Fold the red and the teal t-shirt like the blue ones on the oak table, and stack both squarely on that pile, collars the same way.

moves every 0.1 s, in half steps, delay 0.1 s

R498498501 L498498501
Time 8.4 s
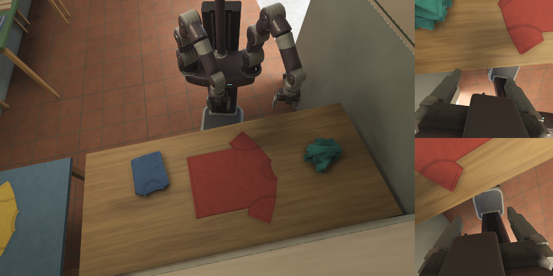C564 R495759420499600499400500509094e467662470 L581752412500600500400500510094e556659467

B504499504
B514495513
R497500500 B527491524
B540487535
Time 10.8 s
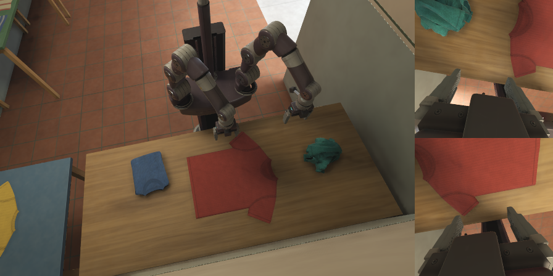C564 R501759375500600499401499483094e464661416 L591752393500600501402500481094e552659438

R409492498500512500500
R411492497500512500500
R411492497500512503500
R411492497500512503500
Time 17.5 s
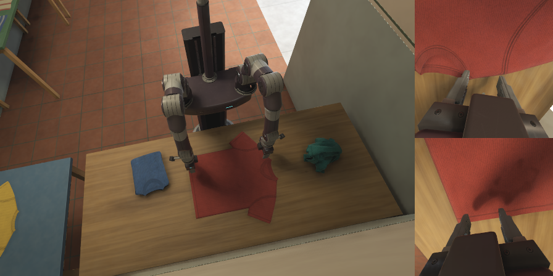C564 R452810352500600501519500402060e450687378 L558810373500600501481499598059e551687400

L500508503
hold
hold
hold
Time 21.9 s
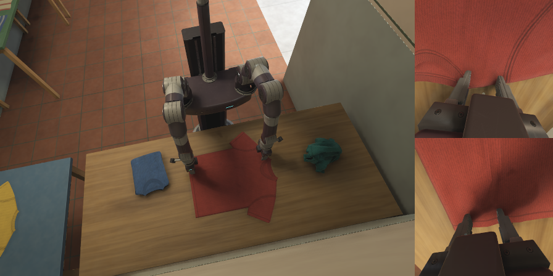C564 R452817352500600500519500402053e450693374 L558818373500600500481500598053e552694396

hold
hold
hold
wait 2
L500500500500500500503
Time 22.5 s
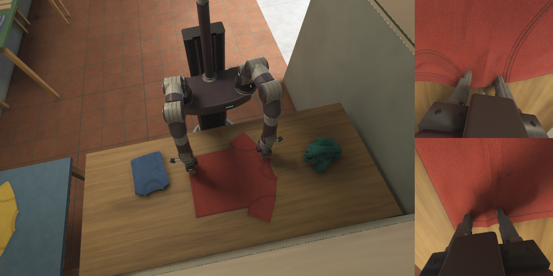C564 R452817352500600500519500402053e450693374 L558818373500600500481500598050e552694396

hold
hold
L500500503500500500497
hold
hold
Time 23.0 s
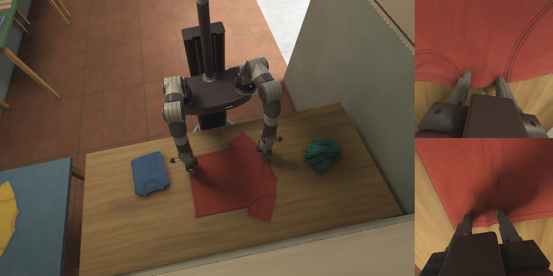C564 R452817352500600500519500402053e450693374 L558818373500600500481500598053e552694396

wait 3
L500500500500500500503
hold
hold
L498500501500500500497
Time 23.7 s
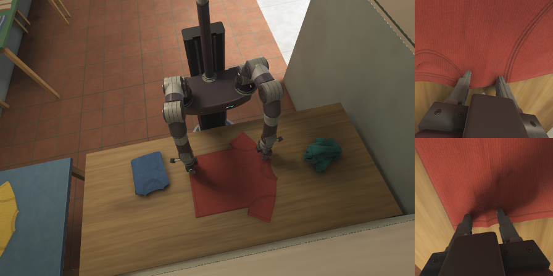C564 R452817352500600500519500402053e450693374 L558818373500600500481500598053e552694396

hold
hold
L501500502
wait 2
L498500501500500500503
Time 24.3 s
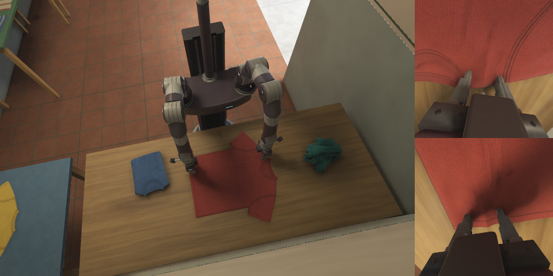C564 R452817352500600500519500402053e450693374 L558818373500600500481500598050e552694396

hold
L501500502500500500497
hold
hold
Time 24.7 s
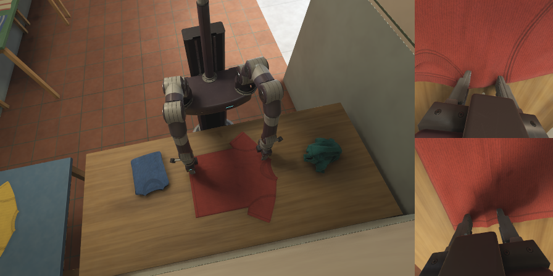C564 R452817352500600500519500402053e450693374 L558818373500600500481500598050e552694396

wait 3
L498500501500500500503
hold
hold
L500500500499500498497
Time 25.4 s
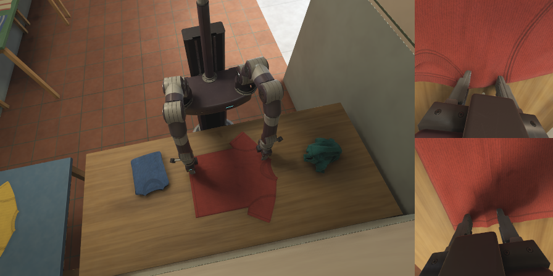C564 R452817352500600500519500402053e450693374 L558818373499600500481500598053e552694396

hold
hold
L501500502500500500509
hold
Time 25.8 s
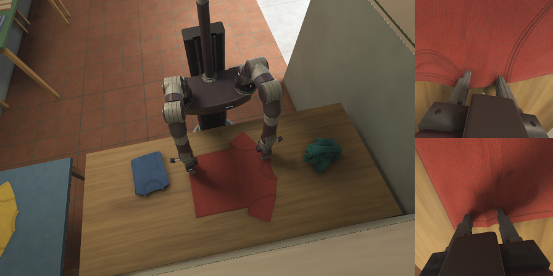C564 R452817352500600500519500402053e450693374 L558818373500600500481500598053e552694396

hold
L498500501
hold
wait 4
R498502501502500499492 L500500503500500500493
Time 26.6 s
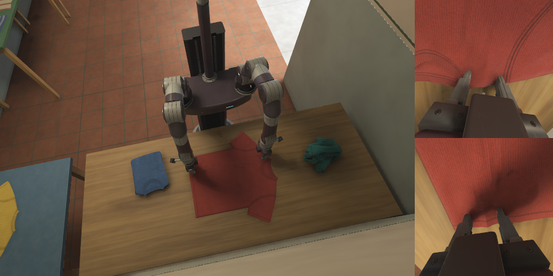C564 R452817352500600500519500402053e450693374 L558818373500600500481500598052e552694396

hold
R500502503500500500500
hold
hold
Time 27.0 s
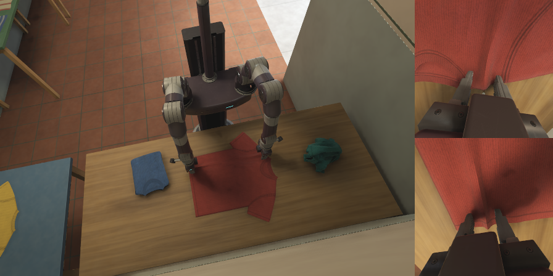C564 R452817352500600500519500402045e450693374 L558818373500600500481500598045e552694396

hold
hold
hold
hold
L500500500
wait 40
R500502503500500500492 L498500501500500500492
hold
hold
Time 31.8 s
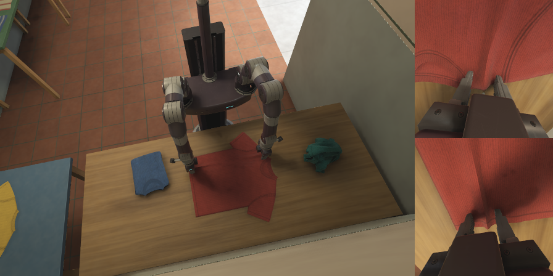C564 R451817352500600500519500402045e450693374 L558818373500600500481500598045e552694396

hold
R500502503500500500493 L501500502500500500493
hold
L500500500500500500497
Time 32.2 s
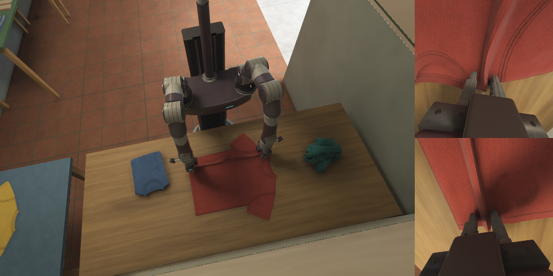C564 R452817352500600499519499402031e450693374 L558818373500600500481500598030e552694396

hold
hold
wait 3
L500500503500500500503
hold
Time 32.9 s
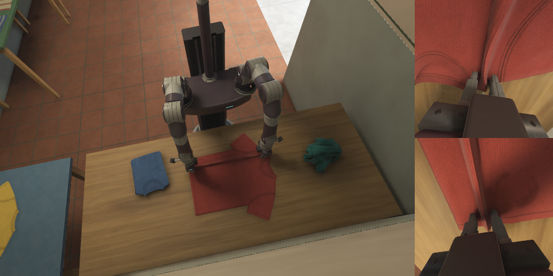C564 R452817352500600499519499402031e450693374 L558818373500600500481500598027e552694396

hold
L500500500500500500497
hold
hold
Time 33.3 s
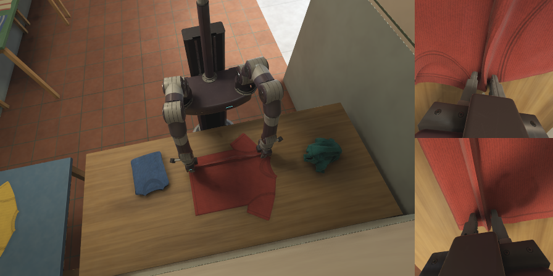C564 R452817352500600499519499402031e450693374 L558818373500600500481500598027e552694396

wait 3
L500500503500500500503
hold
hold
L500500500500500500497
hold
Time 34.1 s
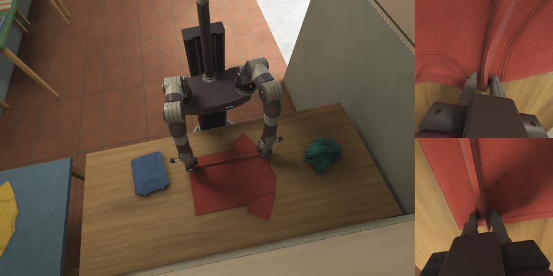C564 R452817352500600499519499402031e450693374 L558818373500600500481500598030e552694396

hold
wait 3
L500500503500500500503
hold
L500500500500500500497
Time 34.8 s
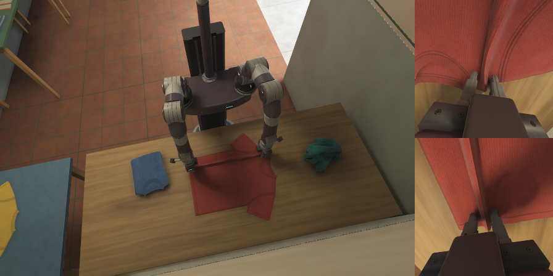C564 R452817352500600499519499402031e450693374 L558818373500600500481500598030e552694396

hold
hold
hold
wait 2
L500500503499500498503
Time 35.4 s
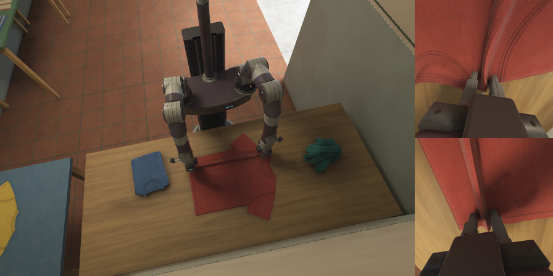C564 R452817352500600499519499402031e450693374 L558818373499600500481500598027e552694396

hold
hold
L498500501500500500497
hold
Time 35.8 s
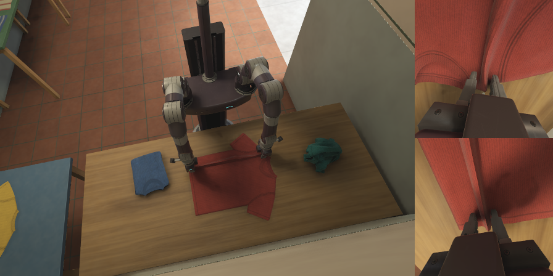C564 R452817352500600499519499402031e450693374 L558818373500600500481500598030e552694396

hold
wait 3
L501500502500500500503
hold
L498500501500500500497
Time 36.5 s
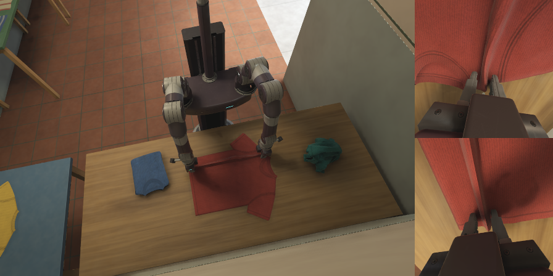C564 R452817352500600499519499402031e450693374 L557818373500600500481500598029e552694396

hold
hold
hold
hold
R500502503502500499492 L501500502500500500495
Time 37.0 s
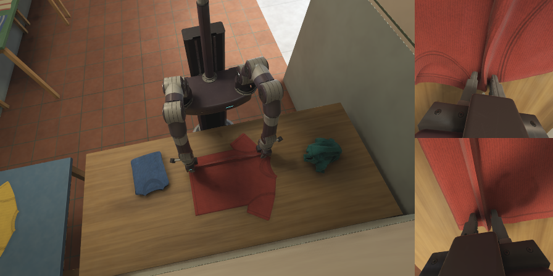C564 R452817352500600499519499402031e450693374 L557818373500600500481500598028e552694396

hold
hold
hold
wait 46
R500502503500500500492 L498500501500500500492
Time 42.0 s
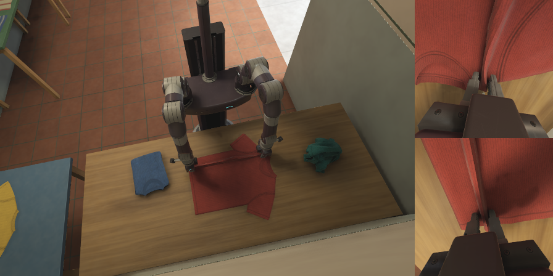C564 R451817352501600500519500402023e449693374 L558818373500600500481500598023e552694396

hold
hold
hold
R501502502500500500494 L501500502500500500494
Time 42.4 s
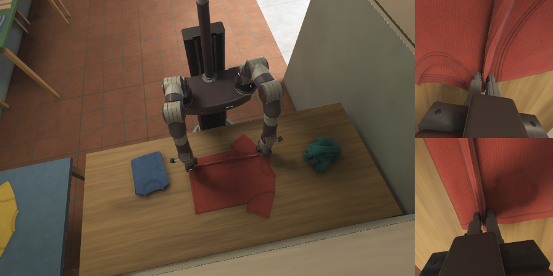C564 R452817352500600500519500402015e449693374 L557818373500600500481500598015e552694396

hold
hold
hold
L500500503500500500495
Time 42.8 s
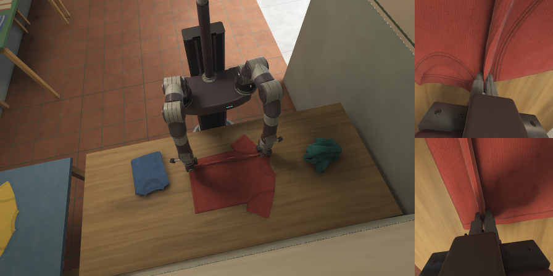C564 R452817352500600500519500402009e450693374 L558818373500600500481500598008e552694396

hold
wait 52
R498500501 L501496502
R498490501e500492497 L501488502e499490498
R500476503500500500495e503476498 L498474501e500476497
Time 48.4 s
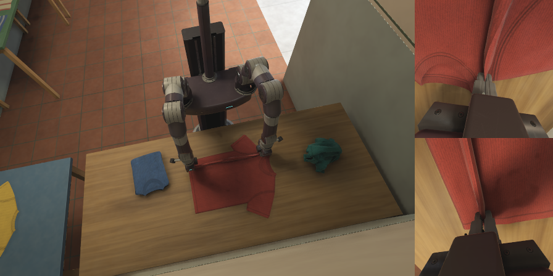C564 R451817352500600500519500402009e449693374 L558818373500600500481500598004e552694396

R500462503e502464499 L498460501e499464498
R500450503e501454502 L500450503e498456501
R500444503e501450504 L500446503e500450503
R501450502e501456502 L501452502e500456500
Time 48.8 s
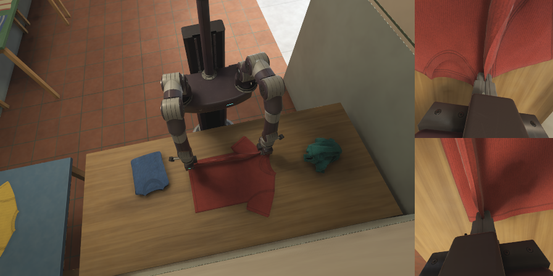C564 R451809352500600500519500402004e449685374 L558810373500600500481500598004e552686396

R500460500e502462499 L500460500e500462497
R500462500e500464497 L500460500e500462497
R498458501e502460499 L498456501e500458500
R500456503e502460499 L500458503e500460500
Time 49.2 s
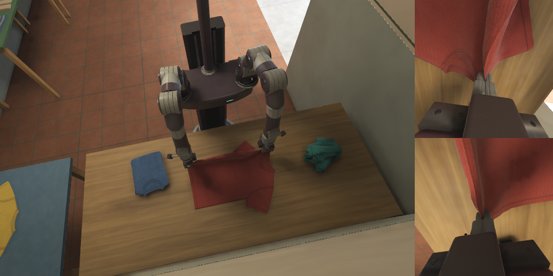C564 R452800352500600500519500402004e450675375 L558801373500600500481500598004e552676396

R500456503e502460499 L500458503e499460498
R500456503e502460499 L500456503e499460498
R498458501e500460497 L500458503e499460498
R498462501e500464497 L501460502e500462497
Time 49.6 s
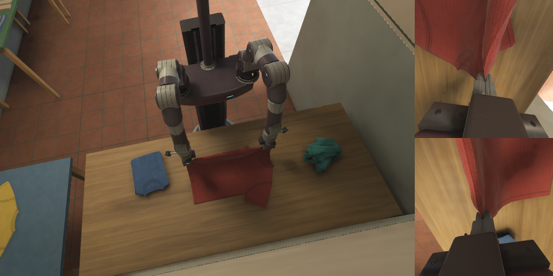C564 R452789352500600500519500402004e450666375 L558790373500600500481500598004e552666397

R498466501e502468496 L500466500e501468494
R500478503e502478493 L498478501e501478494
R500490503
hold
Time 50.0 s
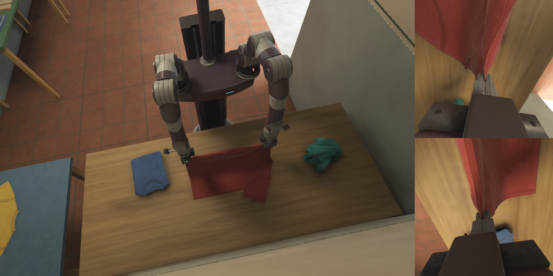C564 R451782352500600500519500402004e450659374 L557783373500600500481500598004e552659396

hold
hold
L500496503
hold
hold
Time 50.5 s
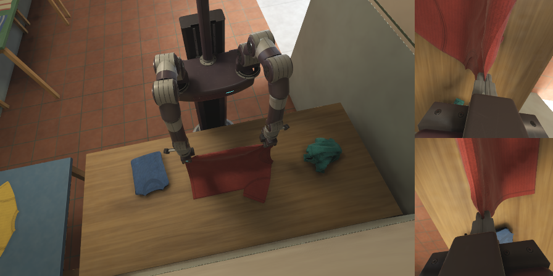C564 R451782352500600500519500402004e450658374 L557783373500600500481500598004e552659396

hold
R499472508 L499472511
R497446515 L497446518
R495438522 L495434522
R495440522 L495436522
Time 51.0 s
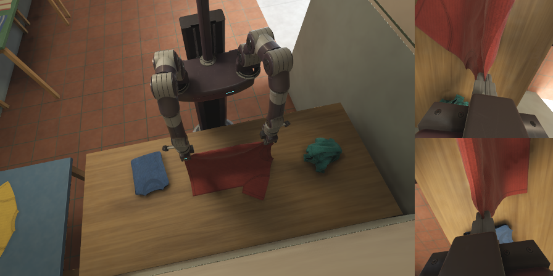C564 R451775354500600499519499402004e449653377 L557776375500600499481501598004e551654399

R495440519 L496438521
R497440518 L497440518
R497442518 L497440518
R497442518 L497438518
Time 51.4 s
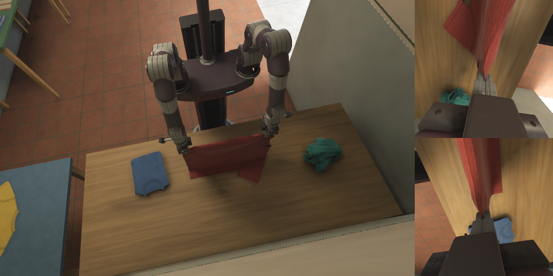C564 R450762358500600499519499402004e448642386 L556762379500600499481501598004e549643408

R497440518 L496436521
R495438519 L495438522
R496440521 L495438519
R496444521 L496440521
